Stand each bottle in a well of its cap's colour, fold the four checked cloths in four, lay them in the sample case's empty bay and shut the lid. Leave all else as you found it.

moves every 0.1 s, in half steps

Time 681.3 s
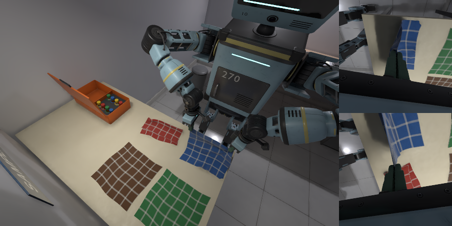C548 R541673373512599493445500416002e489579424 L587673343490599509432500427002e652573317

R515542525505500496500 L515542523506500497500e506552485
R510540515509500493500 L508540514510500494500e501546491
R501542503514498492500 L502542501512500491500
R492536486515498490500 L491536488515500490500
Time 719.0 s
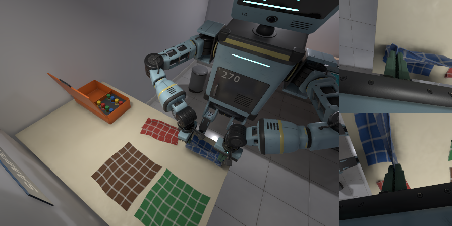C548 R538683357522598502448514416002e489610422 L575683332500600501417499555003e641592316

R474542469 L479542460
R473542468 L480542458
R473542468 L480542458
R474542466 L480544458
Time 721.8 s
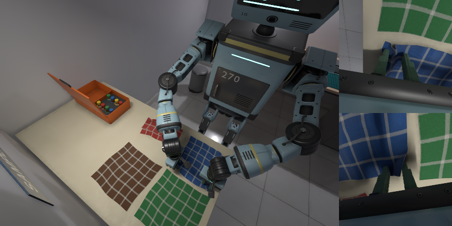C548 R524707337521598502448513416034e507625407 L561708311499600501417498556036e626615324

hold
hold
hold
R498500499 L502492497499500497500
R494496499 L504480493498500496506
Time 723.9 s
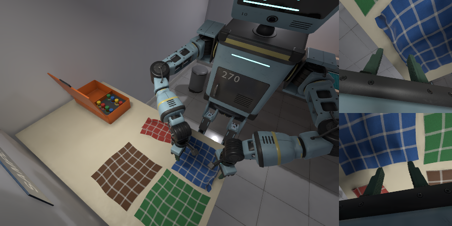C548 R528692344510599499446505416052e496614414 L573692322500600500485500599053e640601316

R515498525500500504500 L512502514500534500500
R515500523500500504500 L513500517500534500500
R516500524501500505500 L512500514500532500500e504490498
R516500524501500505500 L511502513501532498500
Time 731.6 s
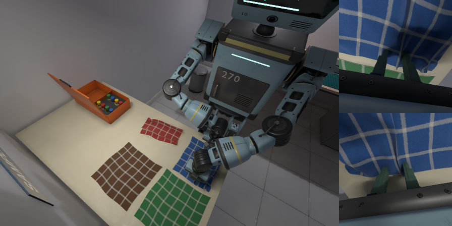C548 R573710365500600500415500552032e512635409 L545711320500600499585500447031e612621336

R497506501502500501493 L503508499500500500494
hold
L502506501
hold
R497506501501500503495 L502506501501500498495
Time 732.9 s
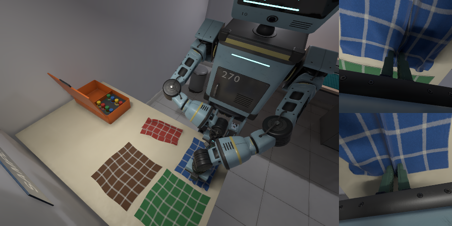C548 R573710365500600500415500552011e512635409 L546711320500600499585500447010e612621336

hold
L502508501500500500495
hold
L502506501
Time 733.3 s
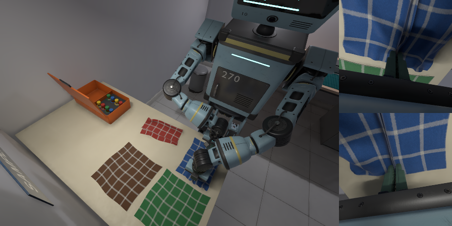C548 R573710365500600500415500552004e512635408 L546711320500600499585500448003e612621336

R497508501
hold
R497506501
L500508500
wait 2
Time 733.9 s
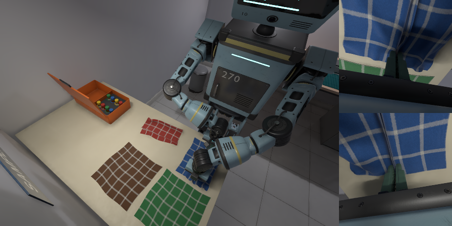C548 R573710365500600500415500552004e512635408 L546711320500600499585499448003e612621336

L502506501
hold
hold
hold
L500508500
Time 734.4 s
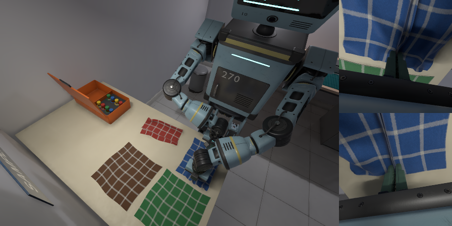C548 R573710365500600500415500552004e512635408 L546711320500600499585500448003e612621336

hold
hold
R497508501 L502506501
hold
hold
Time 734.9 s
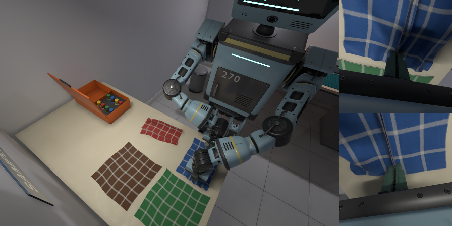C548 R573710365500600500415500552004e512635408 L546711320500600499585500448003e612621336

R497506501 L500508500
hold
hold
L502506501
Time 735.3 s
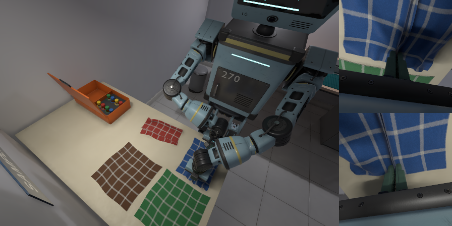C548 R573710365500600500415500552004e512635408 L546711320500600499585499448003e612621336

hold
hold
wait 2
L500508500
hold
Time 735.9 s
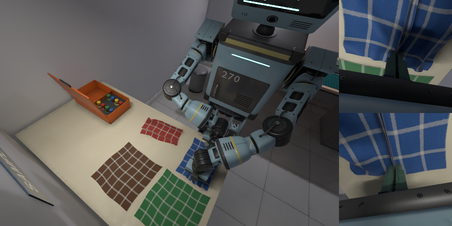C548 R573710365500600500415500552004e512635408 L546711320500600499585500448003e612621336

R497508501
hold
hold
R497506501 L502506501
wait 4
L502508501
hold
hold
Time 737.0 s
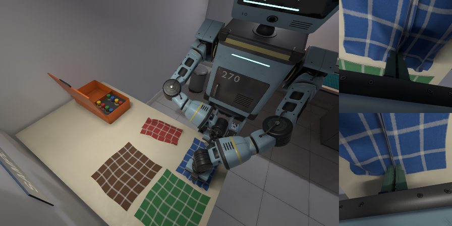C548 R573710365500600500415500552004e512635408 L546711320500600499585500448003e612621336

R497508501
hold
hold
R497506501
hold
hold
L502506501
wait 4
L502508501
hold
hold
R497496498 L502496501
R497482498 L502482501
R498462496 L502462501502500501500
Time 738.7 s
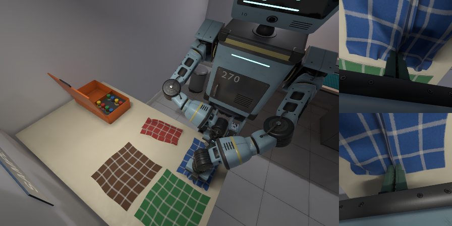C548 R573708365500600501415499552004e512635408 L546709320500600499585499448003e613620334

R499448497500502500500 L502448501
R500442500 L502442501503500499500
R502440501 L501440503
R500440500500500500500 L500440500
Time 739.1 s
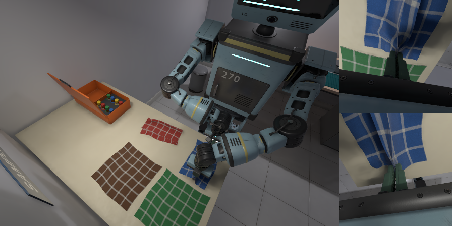C548 R573696365500600500415500553004e509630407 L546696320500600501585500448003e616612330

R500440500e490466489 L500442500
R500442500 L500442500
R498442499500496500500 L503442499500498500500
R490446501500486500500 L507446492500486500500
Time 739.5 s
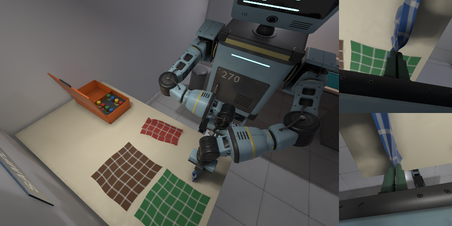C548 R573684365500600500415500552004e507623405 L546685320500600501585500448003e618604327

R479452504500476500500 L513452487501476498500
R469462505503472499500 L516462484501472498500
R465472505503470499500 L520472482500470500500
R466484503500470500500 L520486482500470500500
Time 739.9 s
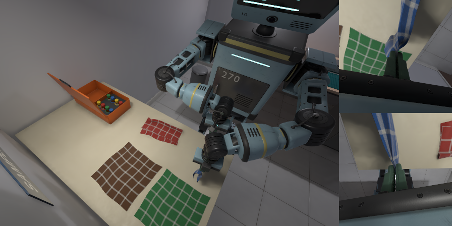C548 R567673366500600500406500534004e502617408 L549674317500600500594500466003e623598324

R467494501500472500500 L520494486500470500500
R467500501502472501500 L521500492501472498500
R468500500502470501500 L522500490501472498500
R467500497500470500500 L521500492500470500500
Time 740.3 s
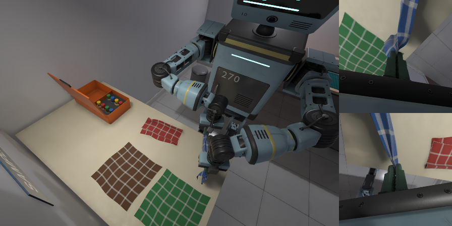C548 R559672366499600500401499512004e498614412 L554674314500600501599500487003e627597321

R467500497501472498500 L521500492500470500500
R465500496503472499500 L520500493500472500500e517488491
R467500492500472500500 L521500496500470500500
R468500491500472500500e487486513 L521500496500470500500
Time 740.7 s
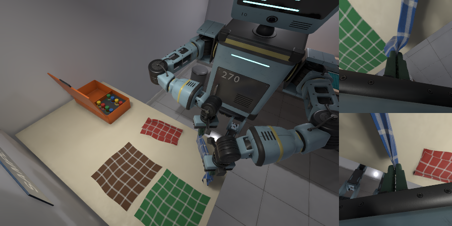C548 R552672365500600500400500490004e494613415 L559673313500600500599500510003e631595319

R468500491500470500500e489484510 L518500497500472500500
R469500489500470500500 L515500497501472498500
R470504487502472501500 L515504502501470498500
R471500483500472500500 L513500501500470500500
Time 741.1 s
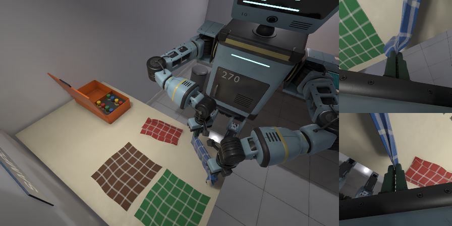C548 R545672362500600500405500469004e492610417 L562674313500600501595499532003e634594318

R472500481500470500500 L514500499500472500500
R472502481500470500500 L513502501500472500500
R470502480500472500500 L512502503500470500500
R469502477500472500500 L511502504500470500500
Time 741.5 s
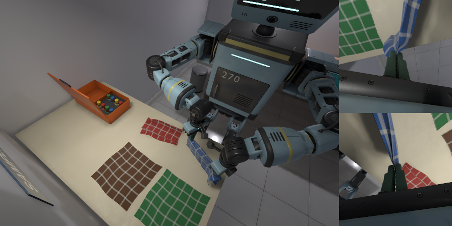C548 R539673358500600500414500449004e491609418 L565674313500600501586500552003e637593317

R470502476500472500500 L511502504500472500500
R470504473500470500500 L513502505500472500500
R471504471500470500500 L513504505501470498500
R471502471502472501500 L510504506501470498500
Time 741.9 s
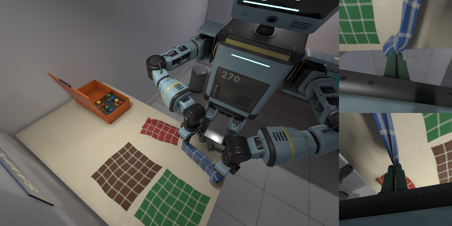C548 R532673352500600500428500431004e492609417 L568674314500600501572499569003e639592316

R472502472502474501500 L510504506500472500500
R476504474500476500500 L508502507500478500500
R481504477500480500500 L506502506500482500500
R487502483500486500500 L504502505500486500500
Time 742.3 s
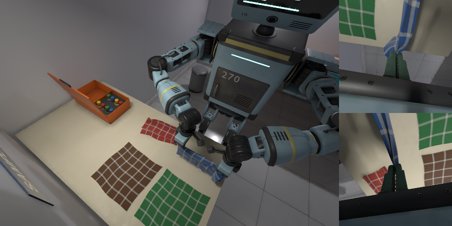C548 R527674346500600500441500419004e494609415 L569675315500600501559499581003e641592316

R491500488500490500500 L502502504500490500500
R495500492 L501500503500494500500
hold
hold
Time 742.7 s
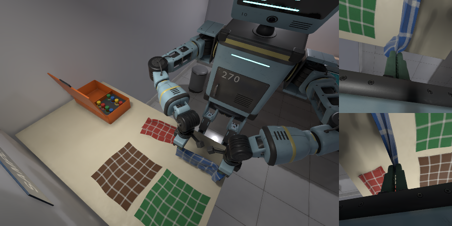C548 R526674345500600500445500417004e494608414 L570675316500600501555499584003e641592316

hold
hold
hold
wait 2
R501510503 L503510502
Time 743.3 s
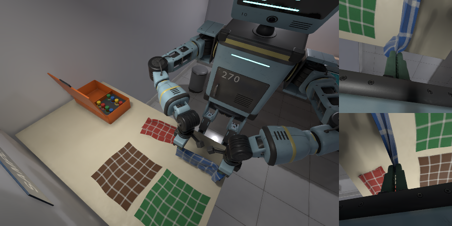C548 R526674345500600500445500417004e494609414 L570675316500600501555499584003e641592316

R503520506 L506520506e497502501
R507530511497498501500 L507530511497500501500
R510534515492498505500e493510512 L508534514492500505500
R510540518485500510500e489510519 L510538518485500510500
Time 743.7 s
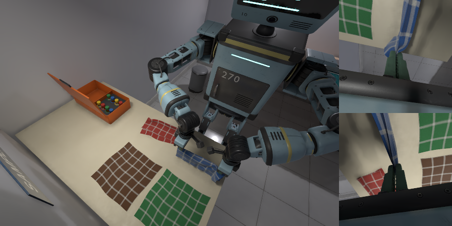C548 R527680347498600498445497416004e494611416 L571681318499600498555502583003e641593316

R511538520477500515500 L512538519477498515500
R515534525476500516500 L515534523476498516500
R519530527479500513500 L517530526480500514500
R519528527482500510500 L519528527481500512500
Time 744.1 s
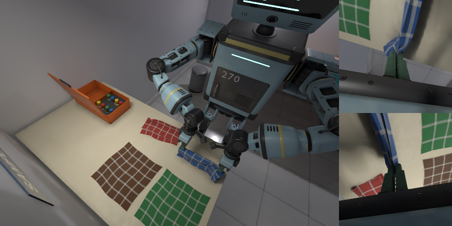C548 R530687352487597482446478419004e491614420 L574688323488598482554521582003e643594315

R519528530484500511500 L519528530482500510500
R519526530482500510500 L521526531482500510500
R521526531482498510500 L519524530484500511500
R519524530484500511500 L519526530484500511500
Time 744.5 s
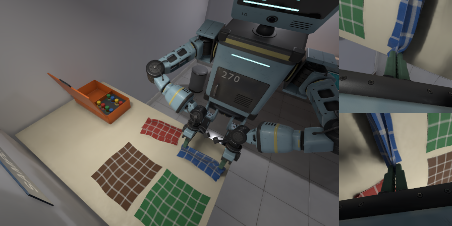C548 R534692357481594471448465422004e490619424 L578693329482594471552534579003e644599315

R521524531485500510500 L519526530484500511500
R521524531485500510500 L518524532484500511500
R520524533484500511500e509528505 L520522533482500510500e491538507
R522522534484500511500e510528503 L522520534482500510500e488540509
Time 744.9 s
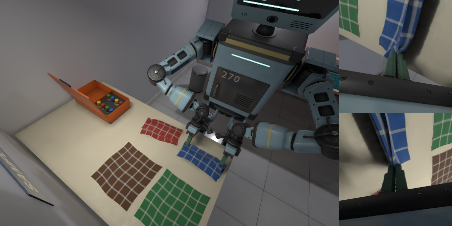C548 R539699365472587459452450427004e492626426 L583699336473587459548549573003e644607316

R523518532485500510500 L522518534484500511500e489542510
R523518532485498510500 L523518532485500510500
R521514531485498510500 L520516533485500510500e483538513
R519512530487500506500 L517514531488500509500e450508517
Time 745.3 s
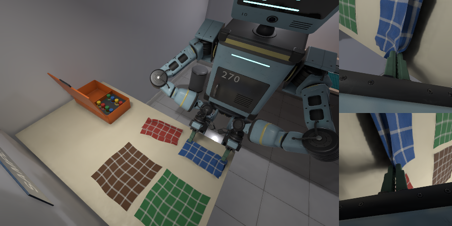C548 R544702372466579449457439434004e495633427 L588703343467580449544561566003e641616318

R515510525490500506500 L515510525490500506500e421478523
R512508519492500505500 L511506516492500505500e425474525
R507504511495500504500 L507504511494498503500e448484521
L506504506e474494513
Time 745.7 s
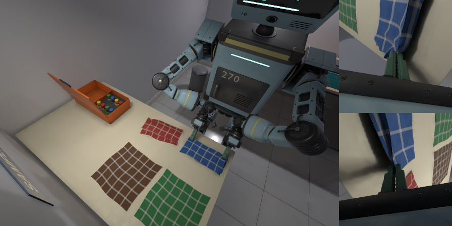C548 R547704377463575445459434437004e497637427 L590705348463575445541566563003e627612323

R502500501 Le491496504
hold
hold
hold
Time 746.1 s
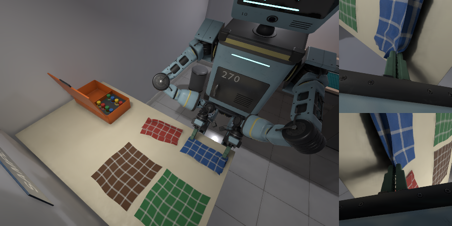C548 R547704377463575444459433437004e497637427 L591705348464575444541567562003e625612324

R500500500500500500522 L500500500500500500524
R500500500
hold
hold
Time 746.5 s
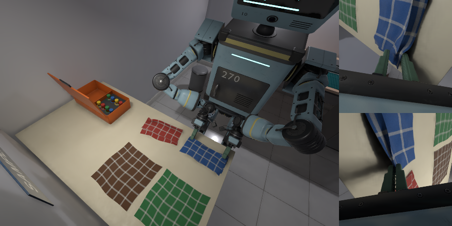C548 R547704377463575445459433437005e497637427 L591705348464575444541567562027e625612324

hold
hold
hold
hold
R502496504 L504496505
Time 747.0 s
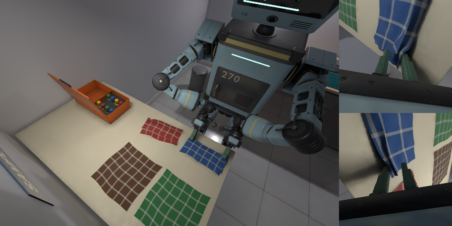C548 R547704377463575445459433437026e497637427 L591705348464575444541567562027e625612324

R509488512 L510488515
R515476523500502500506 L516476524502500501507
R519466530 L519462530503498499500
R517462526503506495512 L516456521508494495512
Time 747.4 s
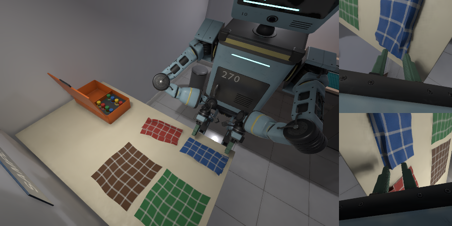C548 R550698382463575445458434438026e497638428 L594699353465576445541565564039e626611324

R510466515508514486500 L503460502517488491500
R501472503513520482518 L493464484523484488506
R498476496515522483500 L486468473524482486500
R497478494513522482518e493488496 L483470467526480487506e545450478
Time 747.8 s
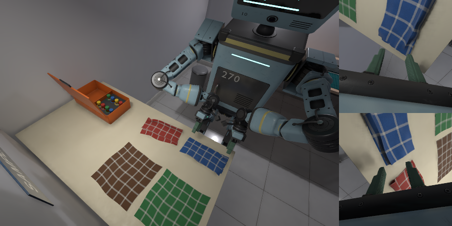C548 R551692383466584458442446439049e496637428 L593691350478587455537550579051e632600319

R497480494514522480500 L481474466526480487500
R500484493514524480504 L482480468525480489500
R500488496513524482500 L481486473521476492500
R502492497510524483500 L484492476517472494500
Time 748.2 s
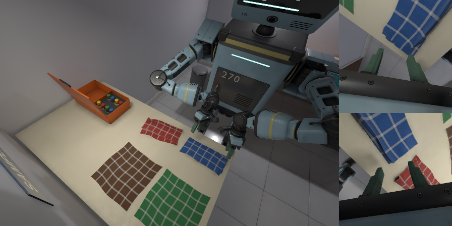C548 R551689381473592472425461447054e495635428 L589687343491595469525532591052e639593316

R506492494505528484500 L480494479515470495500
R509494493501530487500 L476496481514468496503
R514494492500528488500 L474496485513468498500
R516496489500528488500 L475496488511468497500
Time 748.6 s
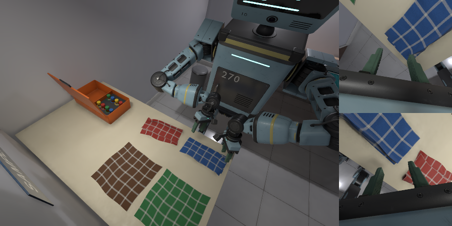C548 R553687380477595478411471464054e497638428 L583686339500597478502522597055e640593316

R519496488501530487500 L472496488511468497500e485502505
R521496487501530487500 L471498490514468496500
R521498487500530488500 L470498492514468496500
R521500487500530488500e515508486 L471500494511468497500
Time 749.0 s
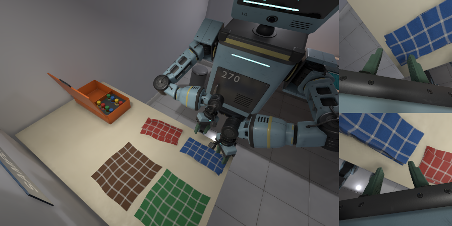C548 R557687377482597484403480486054e501642426 L577685337507599488479513597055e636595317

R520500486501530487500e508494482 L472500497511468497500
R521498484498530487500e508494482 L472500500511468497500
R519500483496530491500e513504487 L472502500510466499500
R517502482494530494500 L470502503507466500500
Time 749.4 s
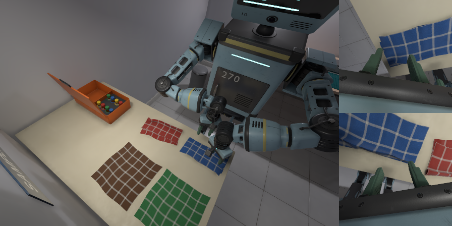C548 R562687374487598486401488509054e503642423 L571686337510599498455507589055e632598319

R518502481494532494500 L471502506505468499500
R518502481494532494500 L468504507504468500500
R517504480494530494500 L468506507506466501500
R515506479494530494500 L469508510507466500500
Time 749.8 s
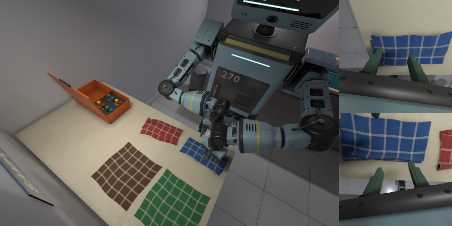C548 R565687369488598485406493532054e509645421 L564687339510599505434503575055e628602321

R516506477494530494500 L468510511506468501500
R515506479494528494500 L468510511504470500500
R515506483493524496500 L472508512504474500500
R511504486495518497500 L478506510504480500500
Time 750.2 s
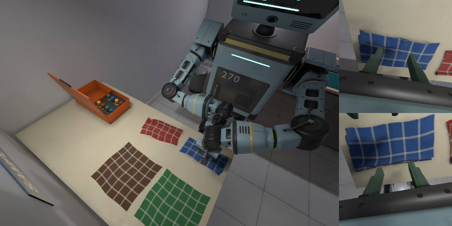C548 R568689365488598483414498551054e513649419 L558688341509599511420500560055e623605324

R507502488497512498500 L484504507503486499500
R505504491498508499500 L491504507500490500500
R504502498498504499500 L496502502
hold
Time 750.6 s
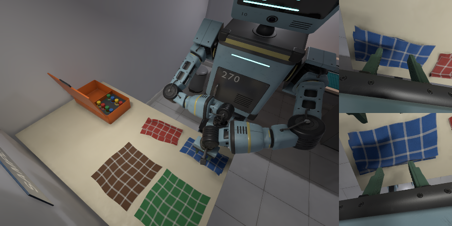C548 R569689364488598483417500555054e515650419 L556689342508599512416500555055e622606325

hold
hold
R499510497 L502510504503500499500
R498522496 L505522508
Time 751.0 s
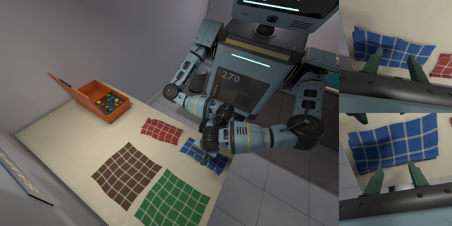C548 R569691363488598483416500555054e515650419 L556691343508599513416500555055e622607325

R498534496499502502500 L507534511504502498500
R499542495496504502500e503508506 L507542511504504498500
R500548496496502502500 L506550510504504498500
R499548497496502502500 L503550506504502498500
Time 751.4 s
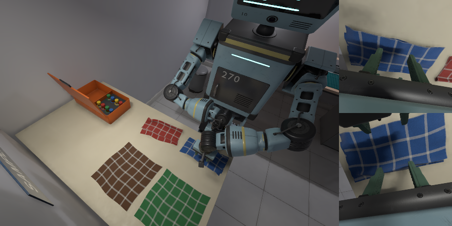C548 R569700362486597481417499557054e516652421 L558700345510598515418500557055e621613327

R500542500 L502544504
R500534500 L502538501
R500524500 L500528500500500500500
R500518500 L500520500
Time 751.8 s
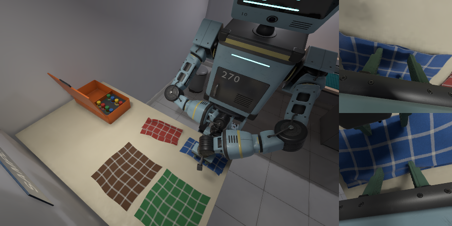C548 R569707362486597480418499557054e518655423 L558708345511598516418500557055e620618329

L500510500
hold
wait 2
R500506500 L500502500
R500508500 L500508500
